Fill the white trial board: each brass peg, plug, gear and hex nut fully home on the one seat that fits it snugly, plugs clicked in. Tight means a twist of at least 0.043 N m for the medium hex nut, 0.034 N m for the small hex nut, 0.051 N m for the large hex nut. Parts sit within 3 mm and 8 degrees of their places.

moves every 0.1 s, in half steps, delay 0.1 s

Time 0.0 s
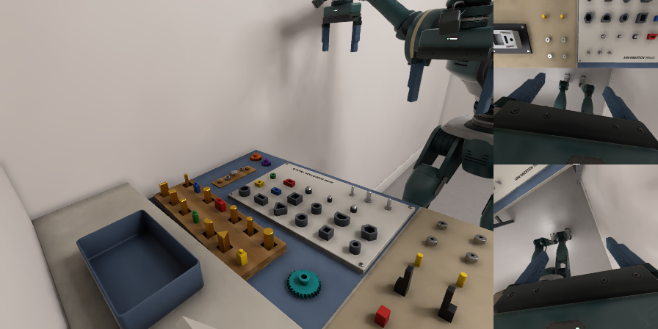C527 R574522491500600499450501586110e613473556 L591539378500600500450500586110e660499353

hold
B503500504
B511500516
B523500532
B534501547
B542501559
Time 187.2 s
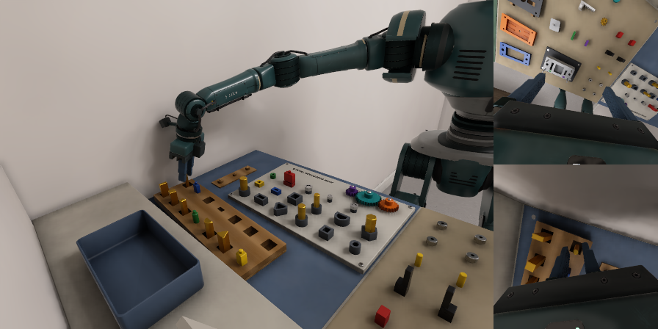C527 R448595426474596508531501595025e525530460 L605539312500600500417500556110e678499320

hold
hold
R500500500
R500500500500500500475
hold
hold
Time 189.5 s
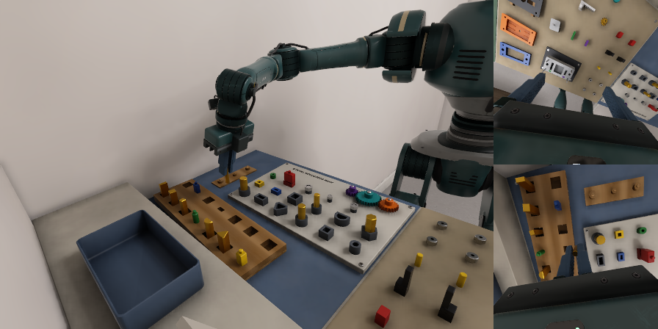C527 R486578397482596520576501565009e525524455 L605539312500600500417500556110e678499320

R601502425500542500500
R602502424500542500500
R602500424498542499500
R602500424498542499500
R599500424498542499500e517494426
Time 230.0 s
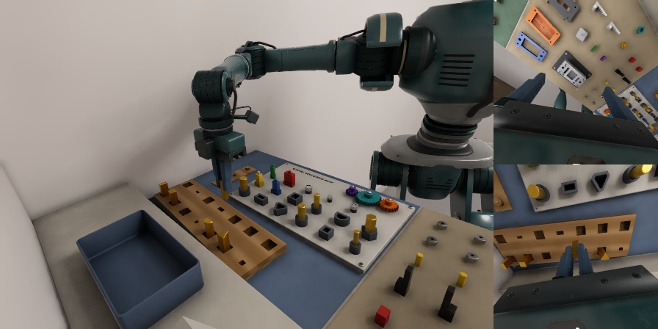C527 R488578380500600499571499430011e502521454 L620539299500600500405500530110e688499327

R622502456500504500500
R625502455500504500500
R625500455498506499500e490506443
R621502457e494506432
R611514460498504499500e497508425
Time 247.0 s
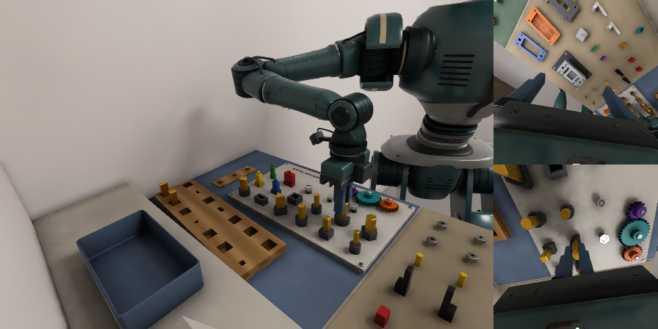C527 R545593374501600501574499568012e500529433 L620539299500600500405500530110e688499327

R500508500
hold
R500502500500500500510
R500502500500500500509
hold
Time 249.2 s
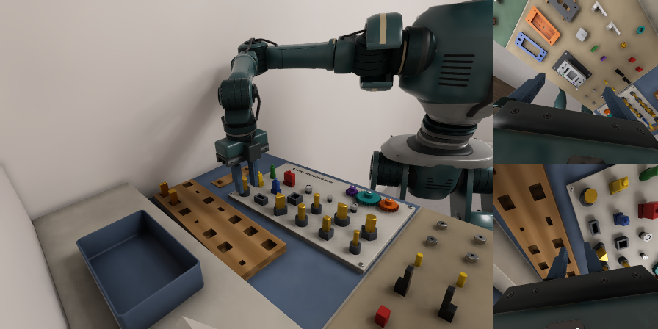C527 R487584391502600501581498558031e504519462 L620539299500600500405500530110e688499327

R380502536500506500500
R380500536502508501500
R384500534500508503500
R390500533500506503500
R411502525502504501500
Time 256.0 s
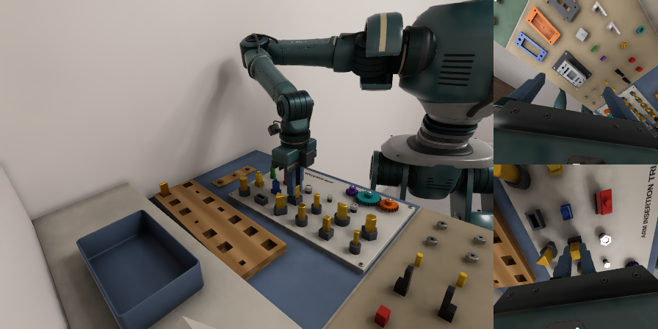C527 R523595397501600501574499567024e506516466 L620539299500600500405500530110e688499327

hold
hold
hold
R500478500
R497456500500500500510
R479448503502500501500
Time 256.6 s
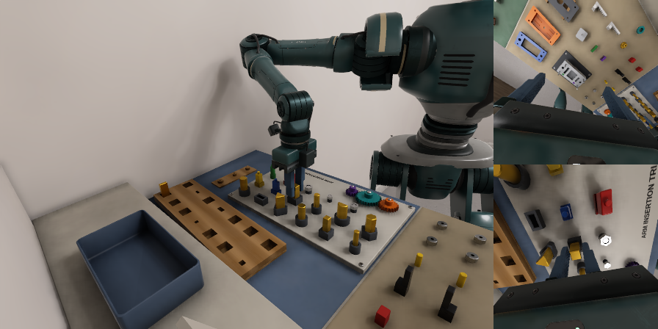C527 R523592397500600500574500567025e507515468 L620539299500600500405500530110e688499327

R454454509503502503500
R420472515506502505500e509500523
R394490521508502506500
R383500525508502506500
R379502527509502508500
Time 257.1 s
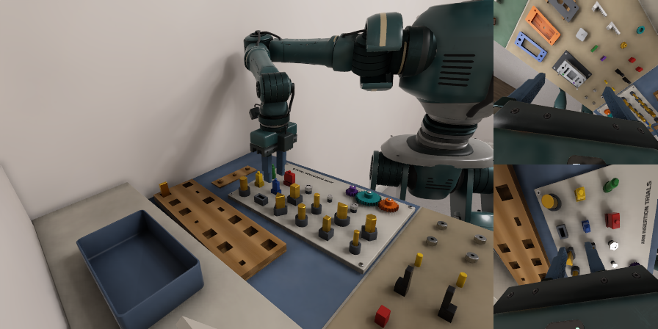C527 R504584401497600504575499566035e509514472 L620539299500600500405500530110e688499327

R377500526509502508500
R376500525509502508500
R376500525509504508500
R377500523508502509500
R377500526508502509500
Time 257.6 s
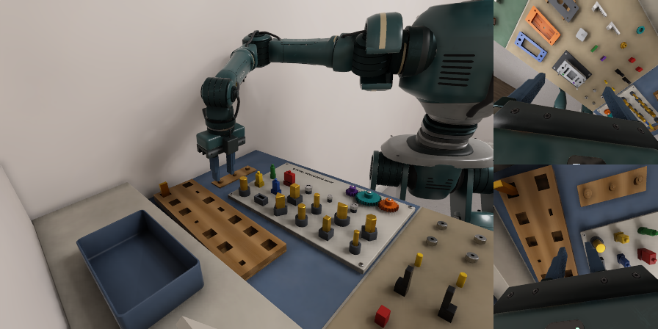C527 R472584407492599512577499564035e506516467 L620539299500600500405500530110e688499327

R377500526509502508500
R379500524509502508500
R384500521508502509500
R406500516506502508500
R434502511506502505500
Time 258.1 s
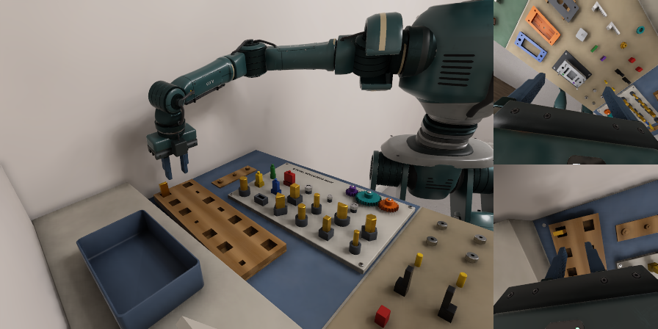C527 R441583414486597519578499562035e502522454 L620539299500600500405500530110e688499327

R464512506
R486522501
R497518500
hold
hold
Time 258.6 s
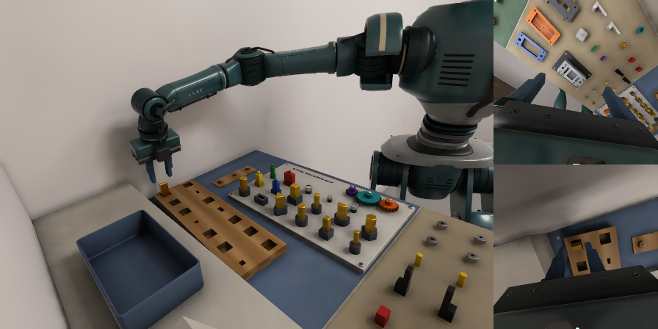C527 R434587415485596521579499562035e501524450 L620539299500600500405500530110e688499327

hold
hold
R500514500499500502500
R499528502
R499536502
R500536500
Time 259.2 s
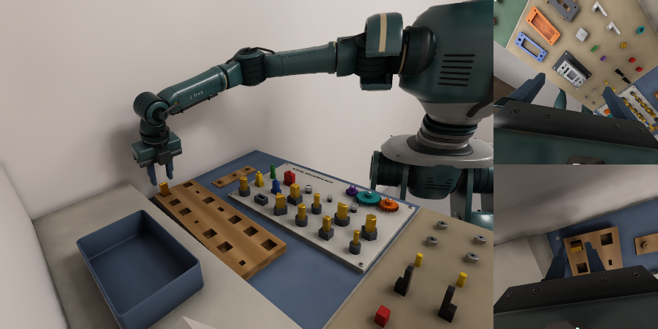C527 R434590416484596521579500562035e501525450 L620539299500600500405500530110e688499327

R498528499499498502500
R500516500
R501506498
R501502498
hold
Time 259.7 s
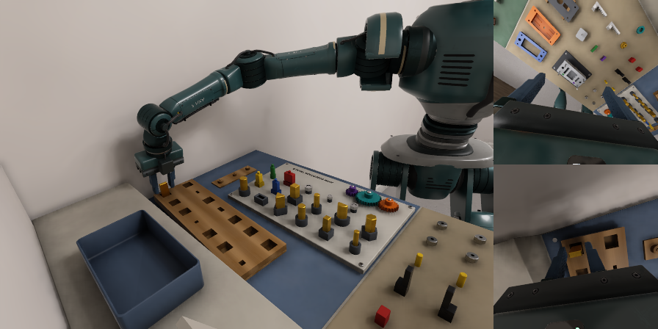C527 R434595416483596520578501562035e501526449 L620539299500600500405500530110e688499327

R500500500500500500476
hold
hold
hold
hold
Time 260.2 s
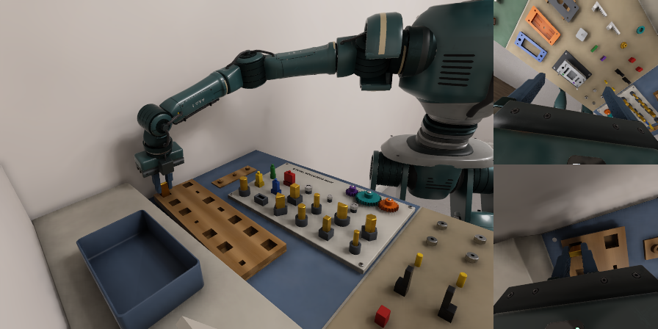C527 R434595415483596520578501562021e501526449 L620539299500600500405500530110e688499327

hold
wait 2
R500478500
R503452500500502500500
R515424497500512500500
R538414492500524500500
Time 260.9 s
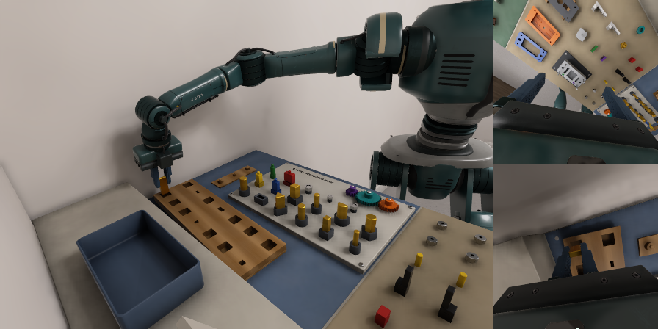C527 R436587415484596521580501560020e501523451 L620539299500600500405500530110e688499327

R572438485500546500500
R605472480500568500500
R624494475500580500500
R629500472501582498500
R631502471501582498500
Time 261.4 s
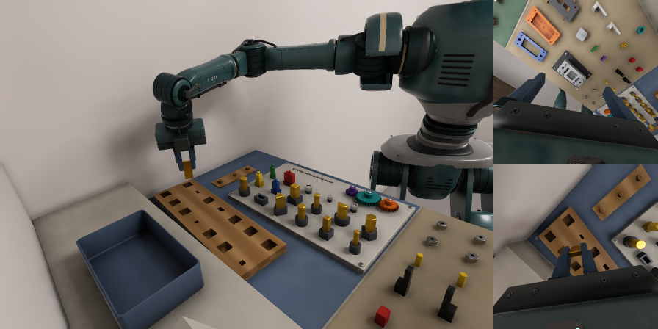C527 R462578410497597526600501506020e503519458 L620539299500600500405500530110e688499327

R631502471498584499500
R628502471498584499500e505496519
R626506470498582499500e504500517
R615518471500572497500e503500513
R597532477500562497500e501500508
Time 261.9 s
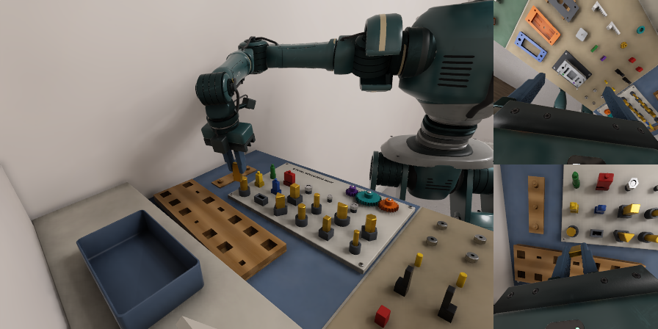C527 R494580402515597521579501439020e504518462 L620539299500600500405500530110e688499327

R558544486500538497500
R525546495500516497500
R505530497
R501512498
R500502500
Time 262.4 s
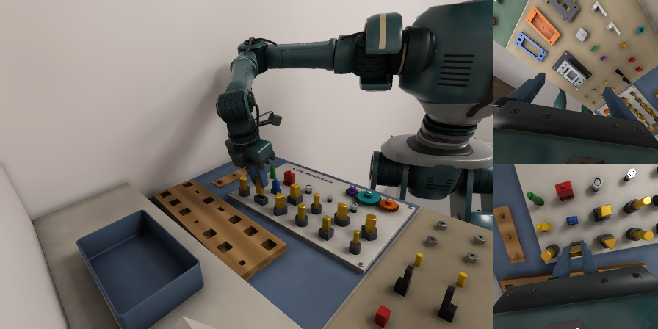C527 R502588400520596518568500426020e504519462 L620539299500600500405500530110e688499327

hold
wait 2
R500502500
R501506498
R501510498498502499500
R501510498
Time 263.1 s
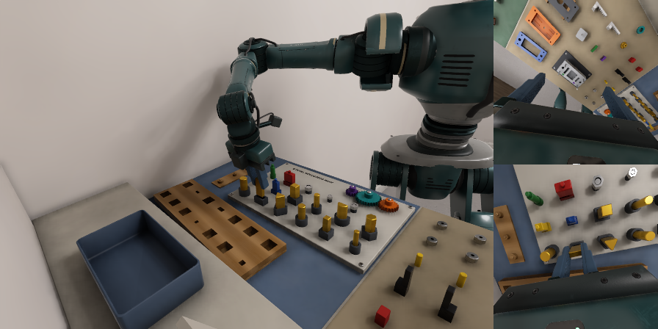C527 R502589400520596517567499426020e504519462 L620539299500600500405500530110e688499327

R500510500
R502512501
R500512500
R500510500
R500510500
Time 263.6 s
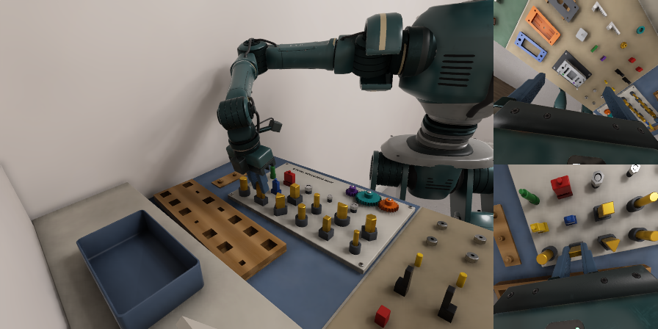C527 R502592400521596517567499426020e504519461 L620539299500600500405500530110e688499327

R500510500
R500510500
R500506500
hold
R500502500
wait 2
R500502500500500500510
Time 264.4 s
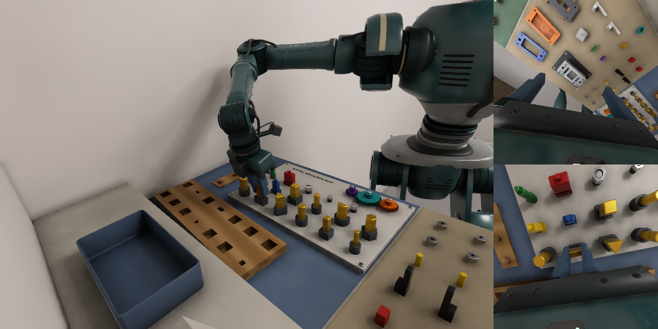C527 R502594400520596517567499426020e504519461 L620539299500600500405500530110e688499327

R500502500500500500509
hold
hold
hold
hold
R500476500
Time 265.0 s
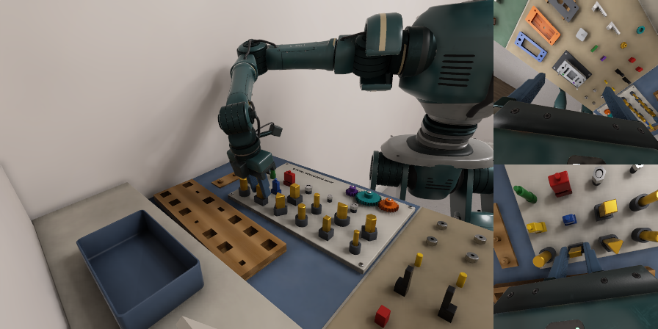C527 R502594400520596517567499426029e504520461 L620539299500600500405500530110e688499327

R500448500499500502531
R497412497494500508500
R497386495487500515500
R495378493482500522500
R494386495479500522500
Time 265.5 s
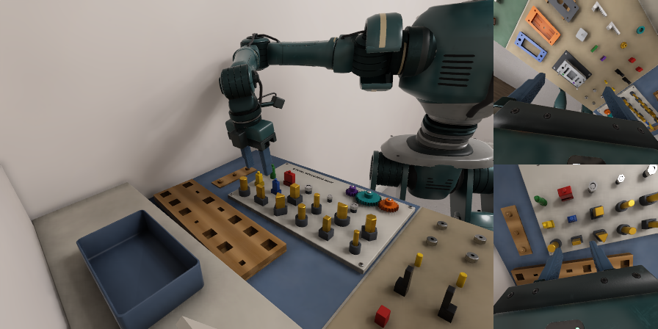C527 R502571399511599509567499426060e507516468 L620539299500600500405500530110e688499327

R495412496483502517500
R497442497490502512500e505504512
R497472497495500506500
hold
hold
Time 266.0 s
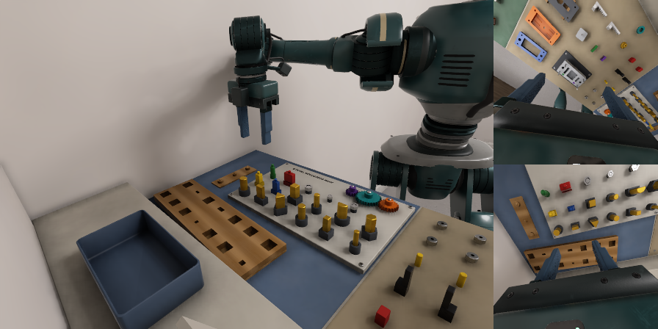C527 R501557398501600499567499426060e509515472 L620539299500600500405500530110e688499327

R501500498
hold
hold
hold
hold
hold
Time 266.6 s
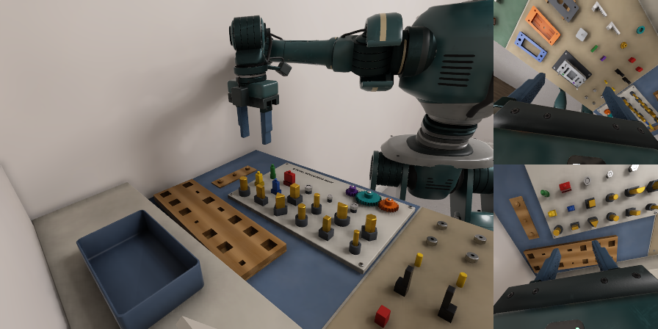C527 R501557398501600499567499426060e508515472 L620539299500600500405500530110e688499327

hold
hold
hold
hold
hold
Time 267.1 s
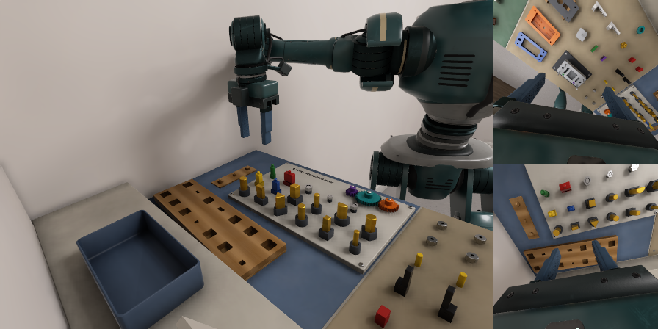C527 R501557398501600499567499426060e508515472 L620539299500600500405500530110e688499327

done
